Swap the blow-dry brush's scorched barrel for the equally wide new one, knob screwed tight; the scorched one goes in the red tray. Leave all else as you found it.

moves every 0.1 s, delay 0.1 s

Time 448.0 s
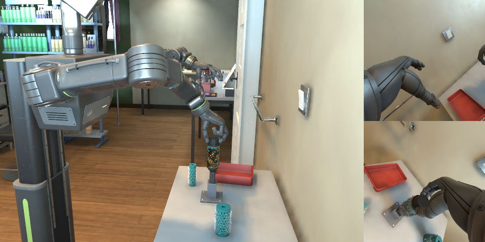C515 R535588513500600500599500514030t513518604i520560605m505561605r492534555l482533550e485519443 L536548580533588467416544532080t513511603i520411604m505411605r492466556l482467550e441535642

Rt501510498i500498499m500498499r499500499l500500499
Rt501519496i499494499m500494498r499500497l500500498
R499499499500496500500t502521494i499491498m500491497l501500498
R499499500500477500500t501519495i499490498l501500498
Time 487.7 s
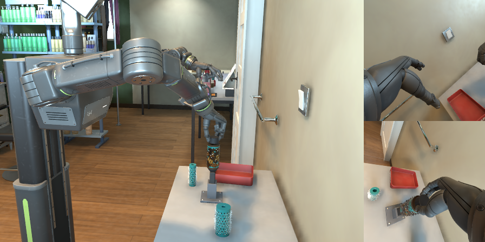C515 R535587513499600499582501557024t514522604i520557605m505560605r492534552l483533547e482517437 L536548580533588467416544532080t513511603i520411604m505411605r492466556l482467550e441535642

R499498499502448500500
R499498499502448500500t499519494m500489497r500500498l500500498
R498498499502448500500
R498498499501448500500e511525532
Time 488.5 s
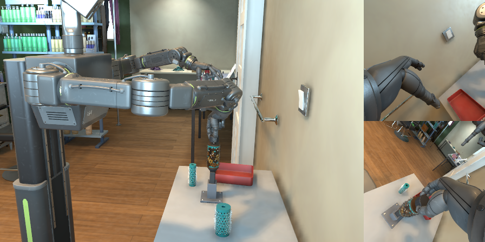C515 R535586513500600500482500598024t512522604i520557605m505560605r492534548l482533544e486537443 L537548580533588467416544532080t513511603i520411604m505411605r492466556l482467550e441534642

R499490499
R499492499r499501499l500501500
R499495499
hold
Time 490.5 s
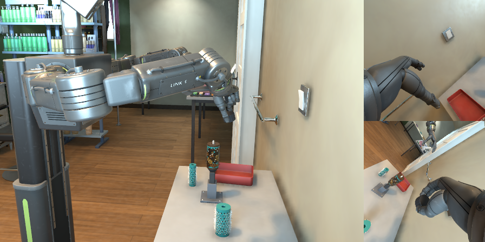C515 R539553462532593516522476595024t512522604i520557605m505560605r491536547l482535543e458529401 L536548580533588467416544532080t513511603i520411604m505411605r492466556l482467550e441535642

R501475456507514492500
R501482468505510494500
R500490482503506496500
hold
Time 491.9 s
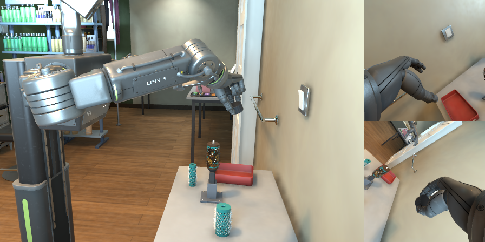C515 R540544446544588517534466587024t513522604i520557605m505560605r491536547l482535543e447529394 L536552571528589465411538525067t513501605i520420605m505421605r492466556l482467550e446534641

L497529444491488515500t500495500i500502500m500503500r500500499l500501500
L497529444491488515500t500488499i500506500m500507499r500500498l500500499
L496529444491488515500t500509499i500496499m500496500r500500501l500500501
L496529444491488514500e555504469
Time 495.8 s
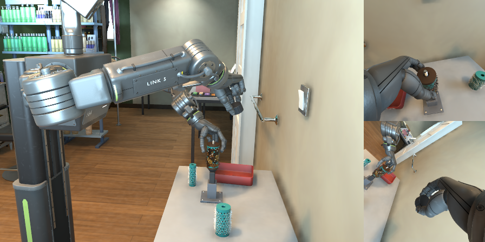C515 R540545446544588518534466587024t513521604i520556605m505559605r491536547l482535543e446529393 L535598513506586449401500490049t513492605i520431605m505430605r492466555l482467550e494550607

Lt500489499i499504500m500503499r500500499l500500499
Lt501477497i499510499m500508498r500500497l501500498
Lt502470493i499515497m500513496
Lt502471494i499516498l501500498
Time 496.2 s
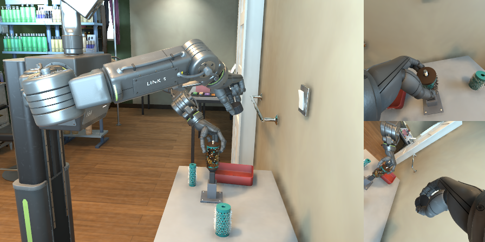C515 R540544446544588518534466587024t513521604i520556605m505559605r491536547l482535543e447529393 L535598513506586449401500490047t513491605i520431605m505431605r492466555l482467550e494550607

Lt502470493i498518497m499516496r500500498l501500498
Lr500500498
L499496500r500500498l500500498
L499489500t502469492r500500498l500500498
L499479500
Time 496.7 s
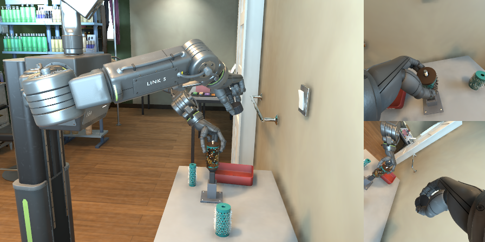C515 R540545446544588518534466587024t513521604i520556605m505559605r491536547l482535543e447529393 L535597513506586449401500490045t513490605i520432605m505432605r492466551l483467546e494550607

L499470500r500500498l500499498e503483501
L499460501
L499452500
L499448500r500499499l500499499
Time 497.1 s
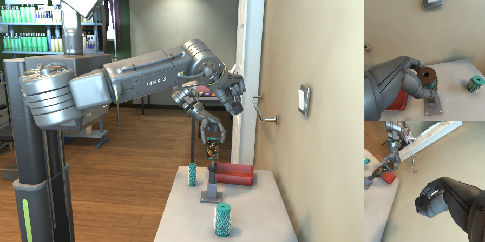C515 R540545446544588518534466587024t513521604i520556605m505559605r491536547l482535543e446529393 L535587513506586449401500490045t513490605i519432605m505432605r492467549l482466544e495545607

L499448500
L498455501e502476499
L499464501
L499476501r500499499
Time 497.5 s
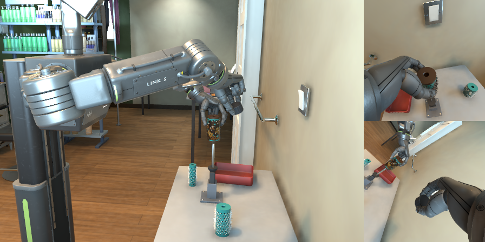C515 R540545446544588518534466587024t513521604i520556605m505559605r491536547l482535543e447529393 L535571513506586449401500489045t513490605i519432605m505432605r492466548l482465543e495537608

hold
hold
hold
hold
L504499508500499500500
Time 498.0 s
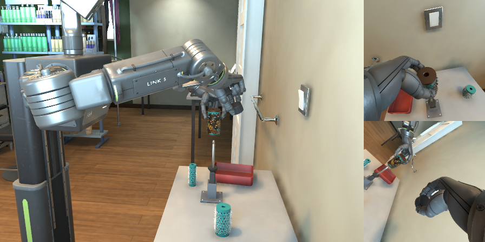C515 R540545446544588518534466587024t513521604i520556605m505559605r491536547l482535543e447529394 L535567513506586449401500490045t513490605i519432605m505432605r492465547l482465543e495534608

L509500517500497500500
L518504531500495500500
L523511540500493500500
L527521546499492500500
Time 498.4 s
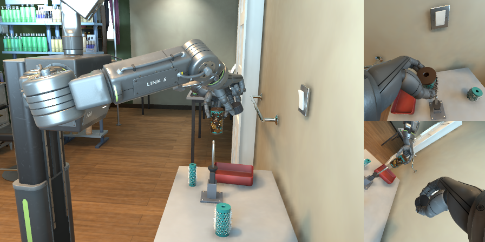C515 R540545446544588518534466587024t513521604i520556605m505559605r491536547l482535543e447529394 L538567517507586449401500487045t513490605i519432605m505432605r492465547l482465543e493534611

L528529547499491499500e481511521
L527535546499490499500e482511519
L526537545499490499500
L525540544499491500500
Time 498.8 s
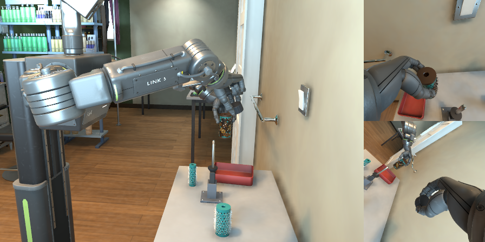C515 R540544446544588518534466587024t513521604i520556605m505559605r491536547l482535543e447529393 L549577535513585449403500476045t513490605i519432605m505432605r492465547l482465543e487538619

L524542542500492500500
L522545537500493499500
L518547531500494499500
L513549524500495500500
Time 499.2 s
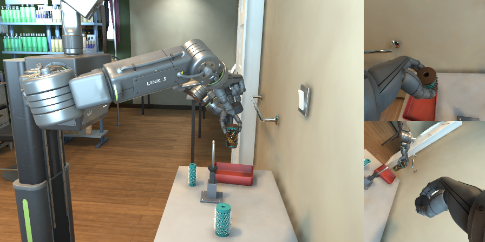C515 R540544446544588518534466587024t513521604i520556605m505559605r491536547l482535543e446529393 L558592548517585450406500467045t513490605i519432605m505432605r492465547l482465543e482543622

L510550518e503516494
L507551513501498500500
L505551509
L503547507
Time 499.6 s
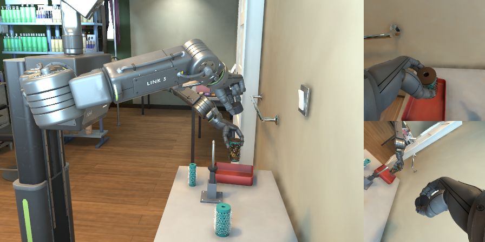C515 R540544446544588518534466587024t513521604i520556605m505559605r491536547l482535543e447529393 L562609554519585451407500464045t513490605i519432605m505432605r492465547l482465543e482548621

Rt502519494 L502542506501500500500
L501531504
L500522502
L500515501
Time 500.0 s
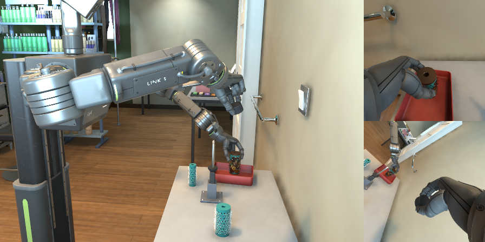C515 R540544446544588518534466587024t513521604i520557605m505559605r491536547l482535543e446529393 L563623556519585451407500464045t513490605i519432605m505432605r492465547l482465543e483555618

L499512500
L499508500
hold
hold
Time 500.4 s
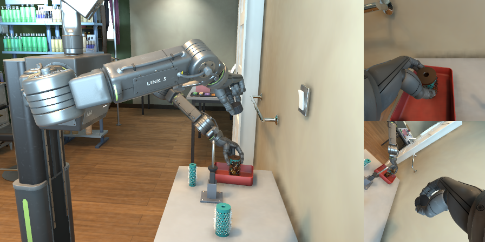C515 R540544446544588518534466587024t514522604i520557605m505559605r491536547l482535543e446529393 L563627556519585452407500464045t513490605i519432605m505432605r492465547l482465543e483558617

hold
L499499500500501499500t501476495i499513498m500511498r499499500
L499499500500502499500t500492500i500505500m500504500r500499500
Lt500501500i500499500m500499500r500501500
Li500499500m500499500r500501500
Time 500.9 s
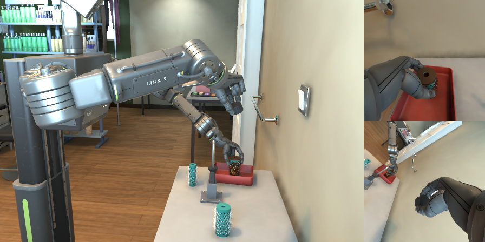C515 R540544446544588518534466587024t514522604i520557605m505559605r491536547l482535543e446529393 L563627556519585451406501465047t512491605i520432605m505431605r492464547l482465543e483558617

Rt500518494 Lt501501500i500498500m500498500
Lt500501500i500498500m500498500
Lt500506500i500494500m500495500r500500501l500500501
Lt500508500i500491500m500491500l501502502
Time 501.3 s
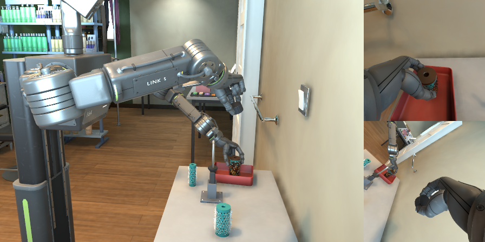C515 R540544446544588518534466587024t513521604i520557605m505559605r491536547l482535543e446529393 L563627556519585451406501466051t512493605i520429605m505429605r492465547l482465543e483558617

Lt500506500i500494500m500494500r500501505l500501504
Lt500502500r500501504l500501503
L498494503
L496485508r500500502l500500501e497488508
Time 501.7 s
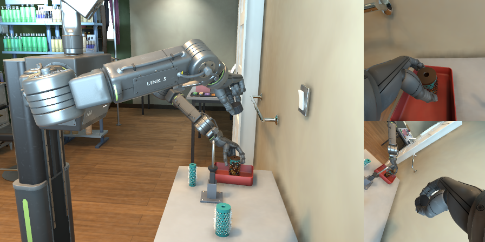C515 R540544446544588518534466587024t513521604i520557605m505559605r491536547l482535543e447529393 L563627556519585451406501466065t512500605i520422605m505422605r492466551l482467546e483558617

L494474513l500500501e494482513
L492466516r500500502l500500501e490477517
L493456514m501500500r500500502l500500501
L495446510l500500501
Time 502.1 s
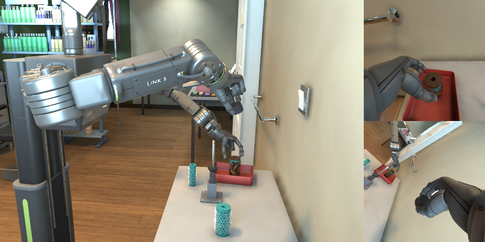C515 R540544446544588518534466587024t513521604i520557605m505559605r491536547l482535543e447529393 L561619560519585451406501465064t512499605i520422605m505422605r492466554l482467548e481553621

L497438505r500500502l501500502
L498434501500500500500r500500501
L498432499500499501500
L498430499
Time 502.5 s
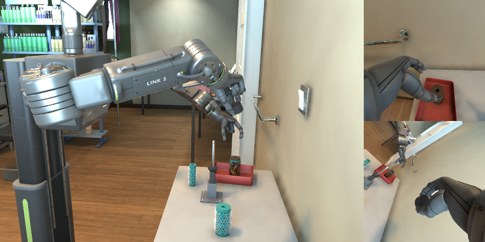C515 R540544446544588518534466587024t513521604i520557605m505559605r491536547l482535543e447529393 L561601562519585451406501465064t512499605i520422605m506422605r492466555l482467549e477545626

L497432493e501476502
L495435484500501500500e505480497
L491449468500503500500e514484491
L487466452500505500500
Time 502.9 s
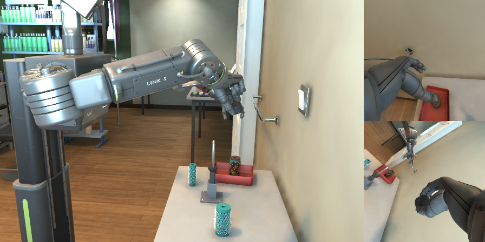C515 R540544446544588518534466587024t513521604i520557605m505559605r491536547l482535543e447529394 L560576559519586452407501464064t512499605i520422605m506422605r492466555l482467550e476537628

L485483441500507500500
L483493435500507500500
L483498433499507500500
L482499432499507500500e533500464
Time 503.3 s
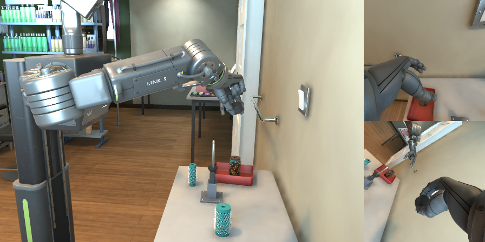C515 R540545446544588517534466587024t513521604i520557605m505559605r491536547l482535543e447529394 L555570540515586451404501471064t512499605i520422605m506422605r492466555l482467550e484535621

L482500433499507500500e533498460
L482499433500508500500e531497458
L482500433500508500500e530499454
L482499433499508500500e528500451
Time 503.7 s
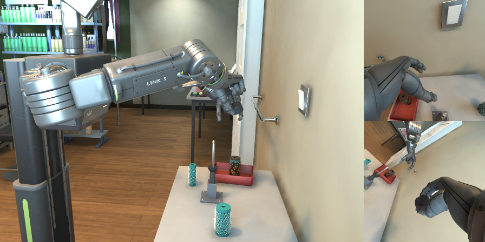C515 R540545446544588517534466587024t513521604i520557605m505559605r491536547l482535543e446529393 L550570520511586449402500478064t512499605i520422605m506422605r492466555l482467550e495535608

L482500433499507500500e525501449
L482499433499507500500e522502447
L483501434499507499500e519502445
L483503434499507499500
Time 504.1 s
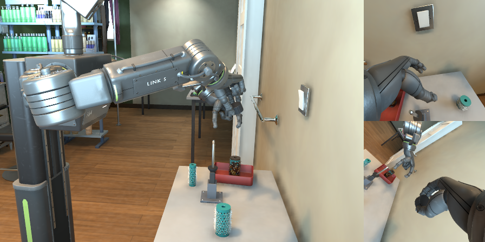C515 R540545446544588518534466587024t513521604i520557605m505559605r491536547l482535543e446529393 L543570494506585448401500488064t512499605i520422605m506422605r492466555l482467550e504534591

L484515442499506499500
L486532453500505500500
L491549469e502527470
L495561485500502500500e499532482
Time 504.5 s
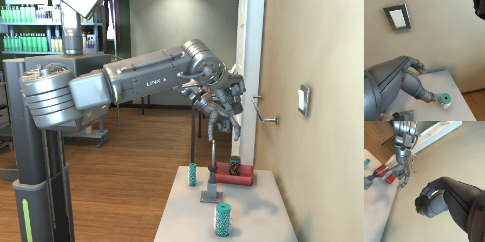C515 R540545446544588518534466587024t513521604i520557605m505559605r491536547l482535543e446529393 L538576475503585448400500495064t512499605i520422605m506422605r492466555l482467550e508537574

Rt499518495m499487495 L498566496e496536492
L499566502e494537495
L499556503e494531496
L498542502
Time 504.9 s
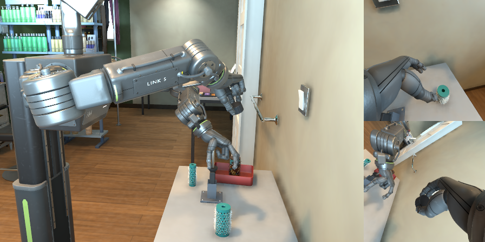C515 R540544446544588518534466587024t512521604i520556605m505559605r491536547l482535543e447529393 L538598472502585448400500496064t512499605i520422605m506422605r492466555l482467550e507549569

L498525501
L499513501
hold
hold
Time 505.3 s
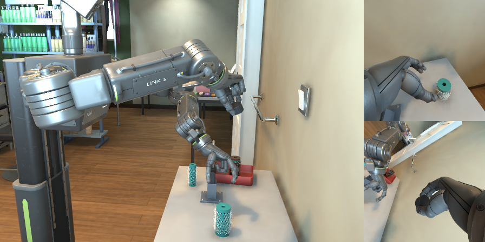C515 R540545446544588518534465587024t512521604i520556604m504559605r491536547l482535543e446529393 L537607472502585448400500496064t512499605i520422605m506422605r492466555l482467550e505555568

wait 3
Rt502519495i499494499m500488495
L500499502
hold
hold
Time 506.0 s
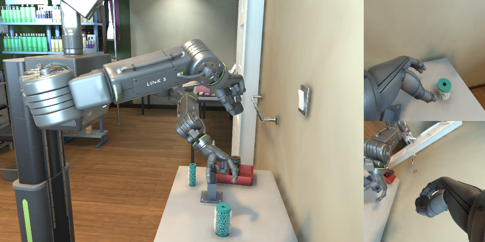C515 R540545446544588518534465587024t513521604i520556605m504559605r491536547l482535543e446529393 L538607472502585448400500496064t512499605i520422605m506422605r492466555l482467550e505555568

hold
L499501500
L499508496
L499516490
L500525485
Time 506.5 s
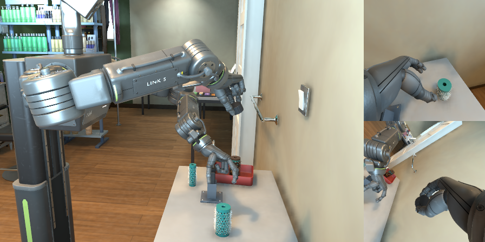C515 R540545446544588518534466587024t513521604i520556605m504559605r491536547l482535543e446529393 L538608472502585448400500496064t512499605i520422605m506422605r492466555l482467550e505556568

L500530482
L500532481e492518474
Rt500519494 L500531482e492516474
L500526484
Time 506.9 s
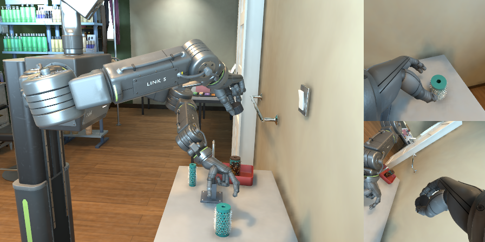C515 R540545446544588518534466587024t513521604i520556605m504559605r491536547l482535543e446529393 L538617466502585448400500496064t512499605i520422605m506422605r492466555l482467550e503562561

L500521488
L499516490
L499513493t500499500i500502500m500503500
L499509495t500493500i500508500m500508500
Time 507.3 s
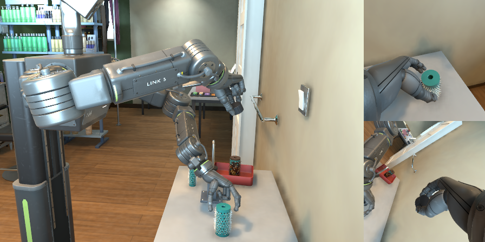C515 R540545446544588518534466587024t513521604i520556605m504559605r491536547l482535543e446529393 L538625461502585448400500496064t512499605i520422605m506422605r492466555l482467550e501566554

L499505498t500490500i500512500m500512500
Lt500490500i500512500m500512500
L500500501t500490500i500505500m500505500
Lt500496500i500501500
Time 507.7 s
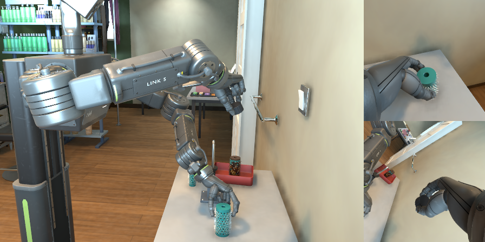C515 R540545446544588518534466587024t513521604i520556605m504559605r491536547l482535543e446529393 L538628459502585448400500496048t512493605i520432606m506432606r492466555l482467550e500568552

Lt501484498i499506499m499506498r500500498l500500499
Lt502473495i499513498m499512496l500500498
Lt502470494i499515498m499514496r500500497
Lt502469493i499517497m500517496l501500498
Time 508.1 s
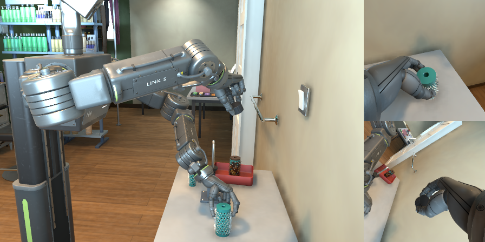C515 R540545446544588518534465587024t513521604i520556605m504559605r491536547l482535543e447529393 L539628459502585448400500496045t513491605i520433605m505433605r492466554l482467548e499568552

Lr500500498l501500498
L499494501r500500498
L499485501t502469492r500500498l500500498
L499472503e508484506
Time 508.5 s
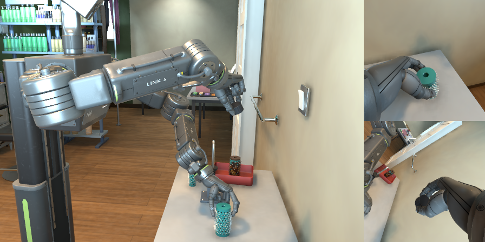C515 R540545446544588518534466587024t513521604i520556605m504559605r491536547l482535543e447529393 L538628459502585448400500496045t513491605i521433605m506433605r492466551l483467546e500567552

L498459506r500500498l500500498e511477511
L498448509e513471515
Rt499518495i499493498 L498440512e513469518
L498436513r500499498l500499499e512467519
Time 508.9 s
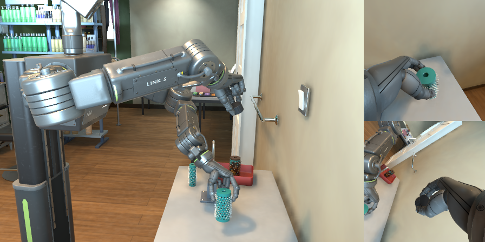C515 R540545446544588518534465587024t513521604i520556605m504559605r491536547l482535543e446529393 L538614461503585448400500496045t513491604i521433605m506433606r492467549l482467544e503561555

L498434513e511464518
L498434513e509463517
L498433514e507464516
L497434519r499499499l500499499e505464520
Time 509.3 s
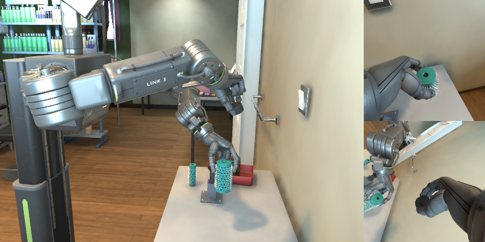C515 R540545446544588518534465587024t511521604i520556605m504559605r491536547l482535543e446529393 L538595464503585448400500496045t513491604i521433605m506433606r492466548l482466543e507549562

L497438526e503465524
L496445536501499500500
Rt501519494e501500501 L496454547e497468542
L495466556501498500500e492468551
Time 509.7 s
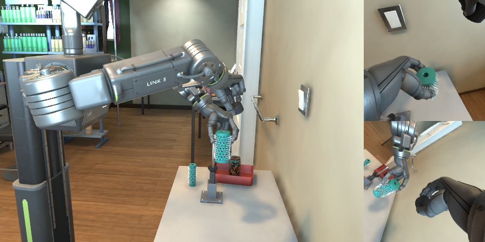C515 R540545446544588518534465587024t511521604i520556605m504559605r491536547l482535543e446529393 L537573474503585448400501495045t513491604i521433605m506433606r491465547l482465543e508538570

L495478562501498501500e488477555
L495488566502497501500e483486559
L495494567502497501500
L495499563502497501500
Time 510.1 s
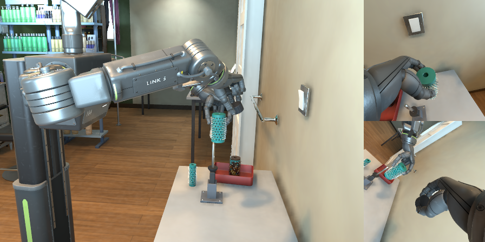C515 R540545446544588518534465587024t511521604i520556605m504559605r491536547l482535543e446528393 L536565494504586449400501492045t513491604i521433605m506433606r491465547l482465543e505529588

L495500555
L496504541
L497508526501499500500
L498509513
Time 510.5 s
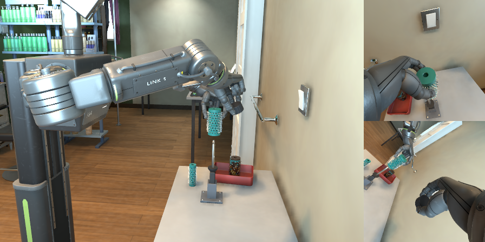C515 R540544446544588518534466587024t511521604i520556605m504559605r491536547l482535543e446529393 L535566510505587450400500490045t513491604i521433605m506433606r491465547l482465543e497530605

Rt502519495 L499507506
L499504502
hold
hold
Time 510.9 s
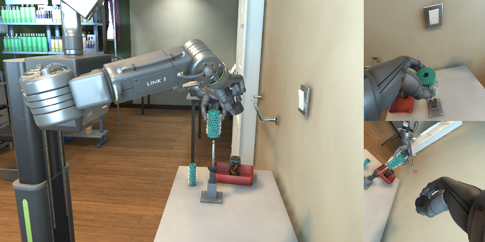C515 R540545446544588518534466587024t512521604i520556605m504559605r491536547l482535543e447529394 L535568513505587451401500490045t513491604i521433605m506433606r491465547l482465543e495532608

hold
hold
hold
hold
L499500500
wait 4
Lt503469493i497517497m500517495r500499500
hold
